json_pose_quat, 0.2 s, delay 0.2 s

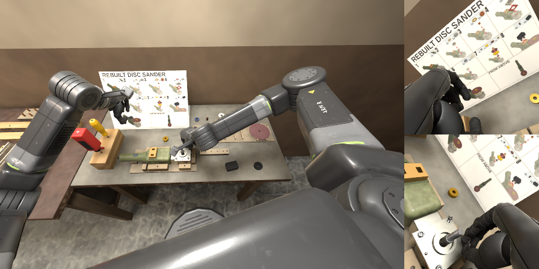R 407 -65 84, 2 1 -100, 97 25 2, 2, tips 15 38 124, 24 54 126, 7 55 125, -10 41 64, -21 39 58. L 517 140 235, 0 0 -100, -98 18 0, 17, tips 17 -24 106, 17 -69 107, 6 -44 74, -10 -40 66, -22 -40 59. Base. Head -17 53. Camera 66 -22 641, 56 -18 -81, -30 -95 0
{"right": {"position": [0.407, -0.065, 0.084], "rotation": [0.005, 0.612, 0.791, 0.008], "gripper": 0.002, "thumb": [0.015, 0.038, 0.124], "index": [0.024, 0.054, 0.126], "middle": [0.007, 0.055, 0.125], "ring": [-0.010, 0.041, 0.064], "little": [-0.021, 0.039, 0.058]}, "left": {"position": [0.517, 0.140, 0.235], "rotation": [0.001, 0.640, -0.769, 0.001], "gripper": 0.017, "thumb": [0.017, -0.024, 0.106], "index": [0.017, -0.069, 0.107], "middle": [0.006, -0.044, 0.074], "ring": [-0.010, -0.040, 0.066], "little": [-0.022, -0.040, 0.059]}, "base": [0.000, 0.000, 0.000], "head": [-0.304, 0.933]}

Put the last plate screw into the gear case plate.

{"right": {"position": [0.407, -0.065, 0.080], "gripper": 0.000, "thumb": [0.016, 0.040, 0.124], "index": [0.023, 0.052, 0.125], "middle": [0.007, 0.054, 0.125]}, "left": {"thumb": [0.017, -0.024, 0.107], "little": [-0.021, -0.040, 0.059]}}
